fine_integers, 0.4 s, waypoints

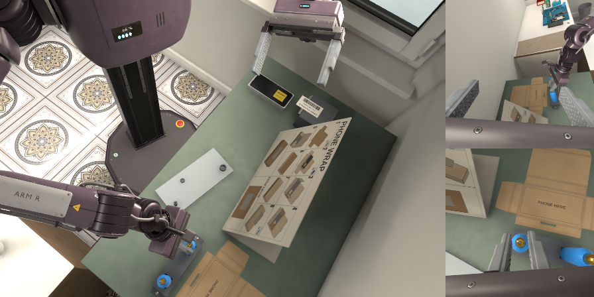R 560 -120 163, 41 32 -85, 63 -77 2, 21. L 441 141 567, 58 -69 -42, -81 -43 -41, 110. Base. Camera 635 -167 974, -29 30 -91, 53 84 10
56007,-12027,16251,-27043,-9757,-7652,2114,44085,14051,56673,19445,-15411,15507,11000,0,0,0

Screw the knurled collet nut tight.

55991,-11967,16111,-24574,-17052,-3257,2114,44078,14124,56676,19434,-15415,15520,11000,5,-2,0
